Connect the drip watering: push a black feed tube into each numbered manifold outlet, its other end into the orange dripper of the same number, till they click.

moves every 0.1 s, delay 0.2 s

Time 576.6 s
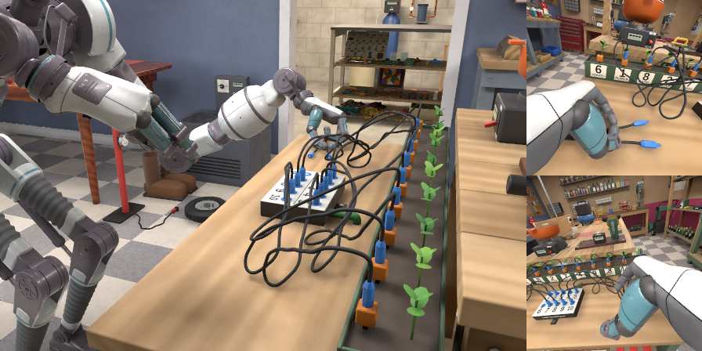C521 R462551413538577552581499441050t521509654i521606655m509555593e318561377 L545598554496576436400501508001t525458641i526428644m509445583e427619613

L501492499t496522502i497477501m500501505
L501489500t498515500i499492500e507497497
L500488500t500500499i500502500
L499492500t500493500i500506500
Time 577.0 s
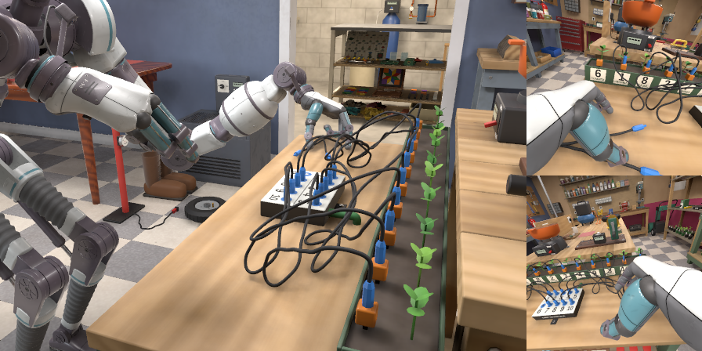C521 R462552413538577552581499441050t521509654i521606655m509555593e318561377 L545594554495576436400501508060t521497654i521388655m509446593e429618613

L500497500t500492500
Li500502500
hold
Lt500501500
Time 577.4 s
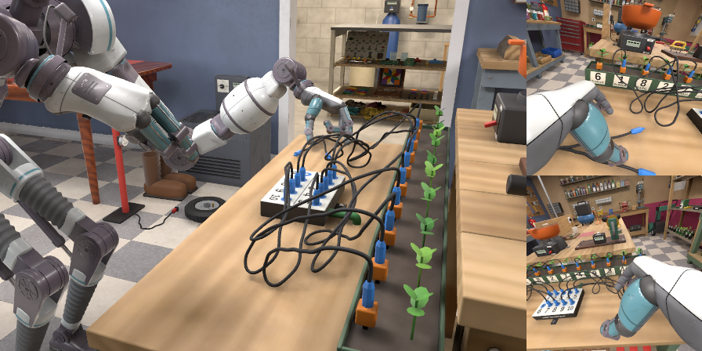C521 R462551413538577552581499441050t521509654i521606655m509555593e318561377 L545591554496576436400501508052t521492653i521393654m509446593e430617613

L499494497t500498500i500504498
L498487492t501495498i501507492
L497491485500497500500t501491491i502509486
L495503479500493501500t502489484i503509484
L494514479500493501500t502491483i502509489
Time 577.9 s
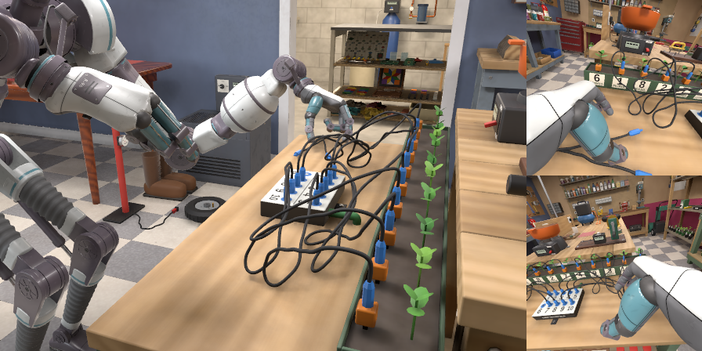C521 R462551413538577552581499441050t521509654i521606655m509555593e318561377 L545588552496576436400501508046t521489653i521399651m509446593e432616612

L496517484500496500500t502493489i502509495
L498513492500498500500t500493495i500503499
L499507497500499500500t500491499i501503500
Lt499502502
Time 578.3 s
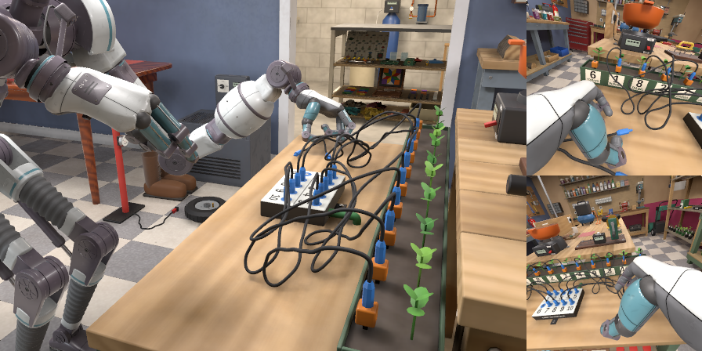C521 R462551413538577552581499441050t521509654i521606655m509555593e318561377 L543592544500576435400500500027t524476635i525411635m509446593e428620607

Lt500499500i501508498m500500497
Lt500499499i500503500m500500499
Lt501496498i499500500
L500503495t501494498i501504499m500500499
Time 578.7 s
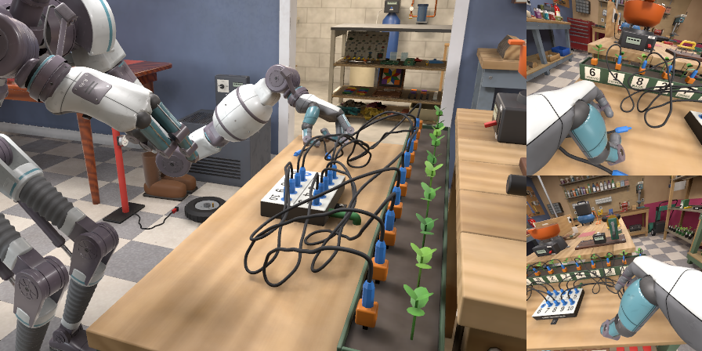C521 R462551413538577552581499441050t521509654i521606655m509555593e318561377 L543594543501576435400500499021t524472635i526416635m509446592e427621606

L500507487t500498500i500499500m500500501
L499510485501500499500t500497499i500503499m499500500
L499511491t499501501i499497501m500500502
L500511497t500501501m500500501
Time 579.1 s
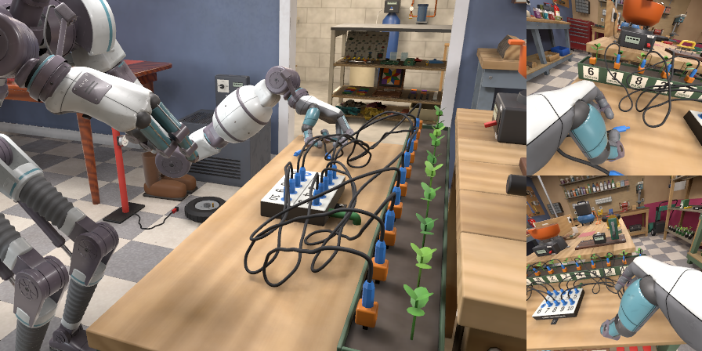C521 R462551413538577552581499441050t521509654i521606655m509555593e318561377 L543595541501576435400500499013t524466633i526419634m509446591e426621605

L500509500
L500507500t500501500
hold
hold
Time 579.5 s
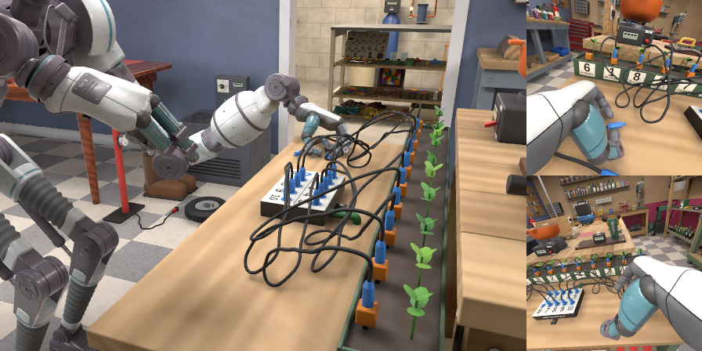C521 R462551413538577552581499441050t521509654i521606655m509555593e318561377 L543599539502577436400501499015t524467633i526417635m508446593e424622604

hold
hold
hold
Lt499498501i500503500
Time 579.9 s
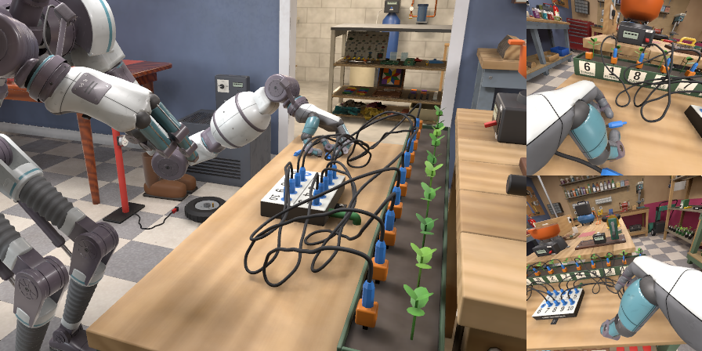C521 R462551413538577552581499441050t521509654i521606655m509555593e318561377 L543600539502577436400501499015t525467633i526416635m508446593e424623604

Lt499496500i500505500
hold
Lt499497500i501505500
Li501505500
